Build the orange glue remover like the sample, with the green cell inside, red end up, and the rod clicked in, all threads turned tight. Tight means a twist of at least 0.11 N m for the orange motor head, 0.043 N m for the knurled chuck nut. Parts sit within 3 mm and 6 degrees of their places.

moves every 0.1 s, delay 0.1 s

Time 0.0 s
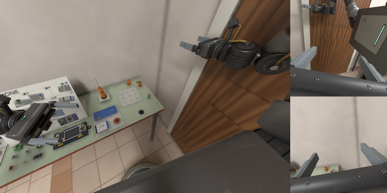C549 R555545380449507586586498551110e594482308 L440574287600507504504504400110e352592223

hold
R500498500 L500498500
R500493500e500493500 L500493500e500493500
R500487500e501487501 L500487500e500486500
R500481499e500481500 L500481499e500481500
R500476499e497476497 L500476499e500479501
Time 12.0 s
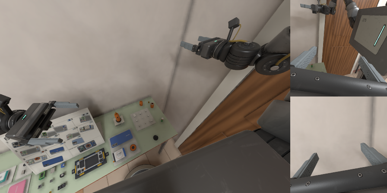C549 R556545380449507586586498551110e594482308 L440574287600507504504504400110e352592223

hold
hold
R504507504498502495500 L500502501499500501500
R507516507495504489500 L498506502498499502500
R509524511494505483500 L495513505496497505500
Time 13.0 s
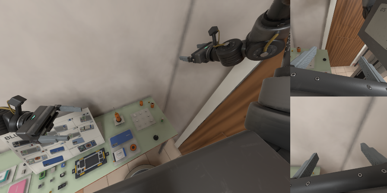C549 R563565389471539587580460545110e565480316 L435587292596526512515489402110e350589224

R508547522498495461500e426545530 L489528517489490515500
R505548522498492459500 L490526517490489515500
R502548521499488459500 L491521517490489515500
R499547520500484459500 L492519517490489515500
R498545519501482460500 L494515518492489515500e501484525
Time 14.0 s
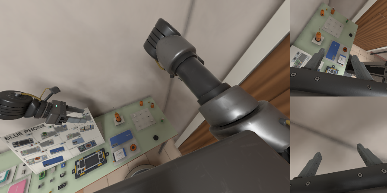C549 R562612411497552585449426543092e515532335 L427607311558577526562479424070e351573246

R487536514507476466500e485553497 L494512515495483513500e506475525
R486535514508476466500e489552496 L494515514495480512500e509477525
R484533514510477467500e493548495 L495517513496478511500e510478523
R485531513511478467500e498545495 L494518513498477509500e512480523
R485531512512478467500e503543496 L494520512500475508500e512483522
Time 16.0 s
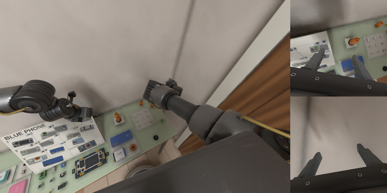C549 R546647425477532592413535466092e513585331 L420626325501589545600499500070e364551274

R494512503506493485500 L499507503502492501500e509494510
R488523505513485471500 L497513505504485501500e516489518
R487529504516483465500 L497511505504486501500e516491518
R488526503517484464500 L499505504503492501500e511491511
R488526498517484464500 L499503501e505496505
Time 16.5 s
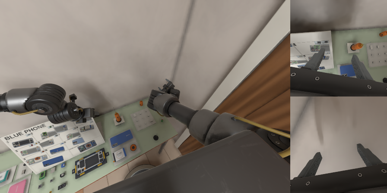C549 R540658426469525592449577462092e519602326 L419631326491587549598500517070e369548279

R488522496517484464500e525545479 L499500499501499500500
R489520494518485464500e530549473
R490520491517485465500e534546472
R493519487517485465500e536539473
R494517483517484465500e536534474
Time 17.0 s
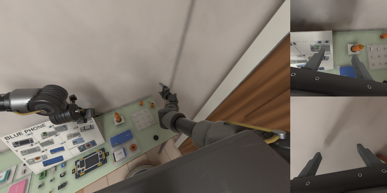C549 R535668423459521589518597486092e535625313 L419631326491586550598500518070e370547280

R495513478517484466500e534530473
R496509474516483466500e532528470
R499504469515483468500e532526467
R502501464514482469500e536524463
R503497459513481472500e541521462
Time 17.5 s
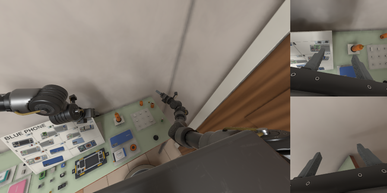C549 R534672411447525581566572521092e549637300 L419631326491586549598500518070e370547280

R505495456512480474500e545516465
R504494454512479475500e543511470
R504494456513478477500e537505477
R503496457514477478500e540501480
R502499460515477480500e544498483
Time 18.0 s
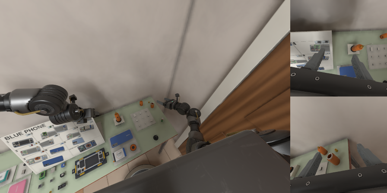C549 R536670387433536565575527561092e570645282 L419631326491586550598500518070e370547280

R495508472513481485500e535496491
R489515486509486490500e522495501
R485518499505492494500e511495508
R486517508e504496511
R491511507e501497508
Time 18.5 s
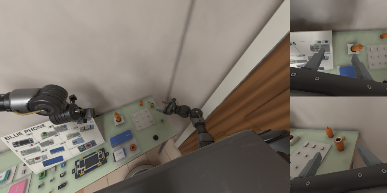C549 R531677378426541553558500581092e585642280 L419631326491586550598500518070e370547280

Re500499503
hold
hold
hold
hold
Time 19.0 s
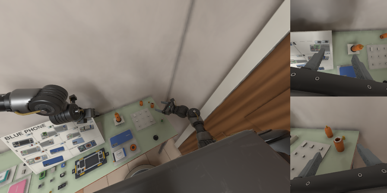C549 R530678379426541553559500581092e585642281 L419631326491586550598500518070e370548280

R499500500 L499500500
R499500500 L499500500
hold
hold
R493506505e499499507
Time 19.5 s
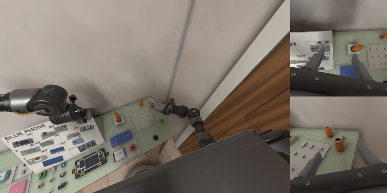C549 R530679379426541553559500581092e585642281 L418631327491586550598500518070e370548280

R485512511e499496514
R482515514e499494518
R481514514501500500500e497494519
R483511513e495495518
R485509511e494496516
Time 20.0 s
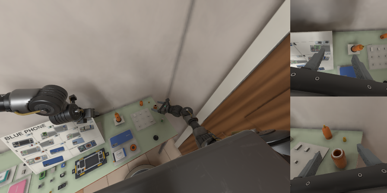C549 R521685384426540553558500581092e584640287 L418631326491586550598500518070e370548280

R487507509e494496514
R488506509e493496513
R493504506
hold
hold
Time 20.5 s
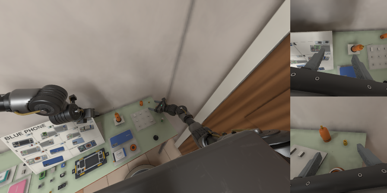C549 R516688389426540554558500581092e581638295 L418631326491586549598500518070e370548280

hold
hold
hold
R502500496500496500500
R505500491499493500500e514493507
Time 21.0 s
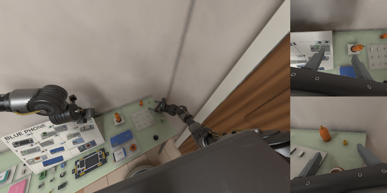C549 R516688388425540552557500582092e582638295 L418631326491586550598500518070e370548280

R509500489499491500500e520490509
R511500488500491500500e521488510
R513501487500491500500e522487509
R514501487500492500500e522488508
R516500489500494500500e521490504
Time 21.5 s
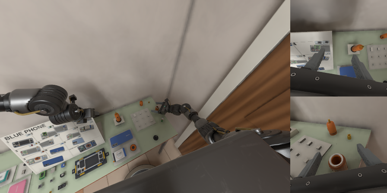C549 R521689382418541541545500590092e590633299 L418631326491586550598500518070e370548280

R516499491e519491500
R510500494500499500500e511495499
R504500497500499500500
R500500500
hold
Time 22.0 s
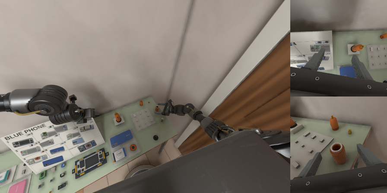C549 R527688379416541537540500591092e598629300 L418631327491586550598500518070e370548280

R499500500500500500460
R500500500500500500460
R500500500500500500460
R500500500500500500460
R500500500500500500460
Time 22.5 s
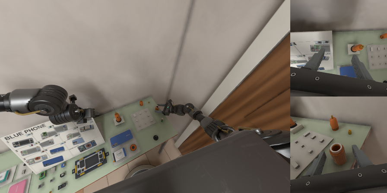C549 R526689379416541537540500592061e598629300 L418631326491586550598500518070e370548280

R500500500500500500460
R500499500500500500461
hold
R500498499 L500500498499500500500
R500489499 L502500492498500500500e503492502
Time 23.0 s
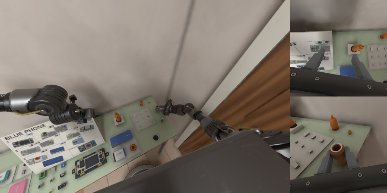C549 R526688379416541537540500592031e598629300 L418631326491587549598500518070e370548280

R497478498e515496495 L504500486498500500500e506486504
R484472490e514498490 L505500486498500499500e505488503
R468471480500499501500e505505485 L504500490498500499500
R457476473500498501500 L501500495
R452481471
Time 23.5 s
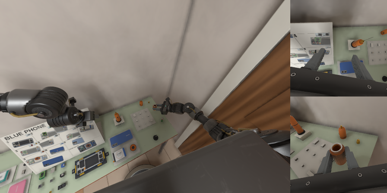C549 R514675372416541536539500592031e601631294 L420631321492588546598500518070e371543281

R450485470500498500500
R451487469500498500500 L500500500
R451487469500498500500e476515488
R451487468500498501500
R450487468500498501500
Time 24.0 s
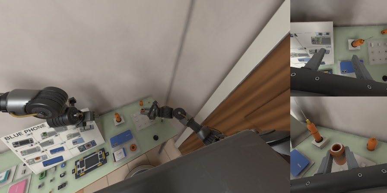C549 R488668355415541533536500593031e591638287 L420631321492588546598500518070e371543281

R451488468500497500500
R452487467500497500500
R452485466500497500500e467512488
R455485465500497500500
R458486465500497500500
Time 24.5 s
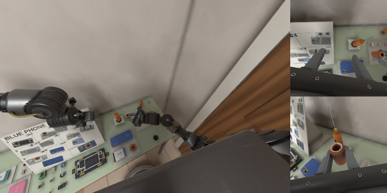C549 R465661339413540529532500595031e578643283 L420631321492588546598500518070e372543281

R466488472500497500500
R476491481
R488495490500499500500
hold
hold
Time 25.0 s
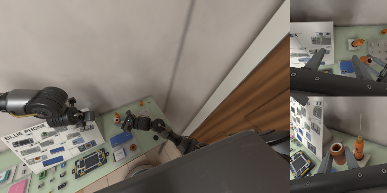C549 R451657328412541526529500596031e567646280 L420631321492588546598500518070e372543281

hold
R500500500
hold
B500500497
B500500489
B500500477
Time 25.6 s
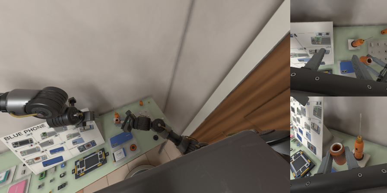C549 R451657328412541526529500596031e567646280 L420631321492588546598499518070e372543281

B500500464
R502500501 L502500501 B500500453
B500500443
L502500501 B500500435
R501499500 B500500430
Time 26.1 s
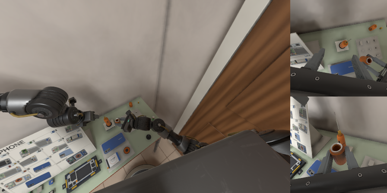C549 R452657328412541526528500596031e567645280 L421631321492588546598499518070e372543281

B500500426
R501500500 B500500424
B500500423
B500500423
B500500428
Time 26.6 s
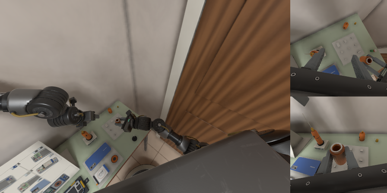C549 R452657328412541526528500596031e565645282 L421631321492588546598500518070e370543278

B500500433
B500500441
B500500449
B500500460
R499499499 L499499499 B500500472
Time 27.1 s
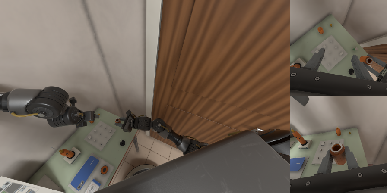C549 R452657328412541526528500596031e567645280 L420631321492588546598500518070e372543281

B500500483
R498500499 L498500498
hold
hold
hold
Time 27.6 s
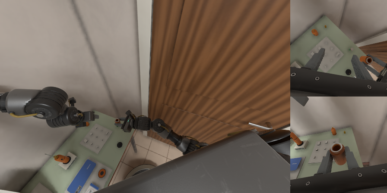C549 R451657328412541526529500596031e567645280 L420631321492588546598500518070e372543281

hold
L507510505502503501500
R501501500 L514523510503506501500
R506505501 L521537513503509501500
R512510502 L528546514503510501500
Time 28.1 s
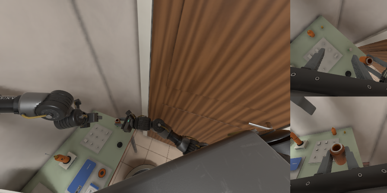C549 R452657328412541526528500596031e567646280 L424638324494587549599500513070e373548283

R520515503 L532551511501510501500e517548511
R526518504 L533551508500509500500e516546507
R527519503 L530552508499508499500e515544503
R523518502 L523549510499506499500e514540500
R516513502 L514540512499504499500e511530499
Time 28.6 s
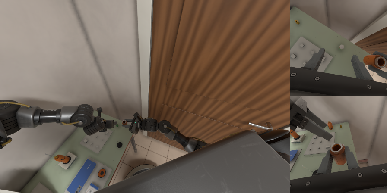C549 R463666329412541526528500596031e576645278 L439665329501587549600501496070e381573288

R509507501 L505528512e507518499
R503503501 L501514508
R501501500
hold
hold
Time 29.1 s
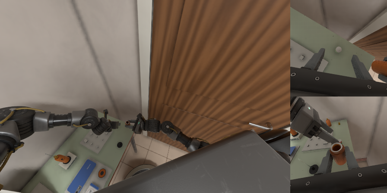C549 R467669330412541526528500596031e580644277 L442676333503587549600500494070e385582288

hold
hold
hold
L501500499
hold
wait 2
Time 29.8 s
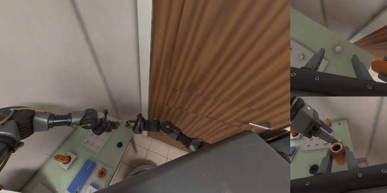C549 R467669330412541526528500596031e580644277 L442675333503587549600500494070e385582288

L500510506
L500520511
L500522512
L501517510
L501510506
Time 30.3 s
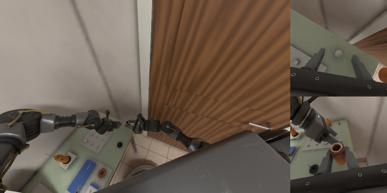C549 R467669330412541526529500596031e580644277 L443684338503587549600500494070e388587288

L500503502501500500500
hold
hold
L500499500500500500460
L500499500500500500460
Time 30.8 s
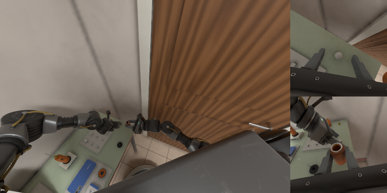C549 R467669330412541526528500596031e580644277 L442685338503587549600500494070e389588288

L500499500500500500460
L500500500500500500460
L500500500500500500460
L500500500500500500470
hold
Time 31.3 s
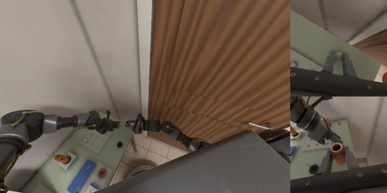C549 R467669330412541526528500596031e580644277 L442685338503587549600500494017e389588288

hold
L500498500
L500488500
R499500500 L500474500
R496500500 L500458500500501500500
R490500500 L501447499500502500500e490462507
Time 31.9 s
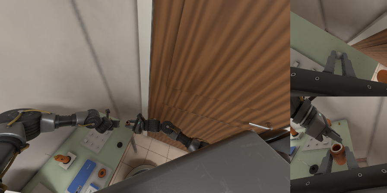C549 R467669330412541526528500596031e580644277 L443679338503587549600500494017e387584288

R480500501 L505441497500504500500e495456509
R472500502 L510442493499504500500e500457510
R470499502 L519449486499504500500e510461513
R473498502e478500509 L524460482500504500500
R482499501e488498511 L519486487500503501500
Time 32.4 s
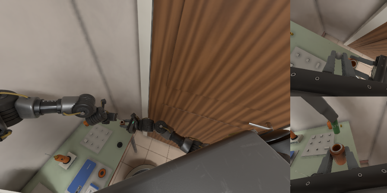C549 R456669331412541526528500596031e570646279 L447650335507587549599499488017e386564293

R492500501e497498509 L510509494
R497500501e500499505 L503512499
L500505500
hold
hold
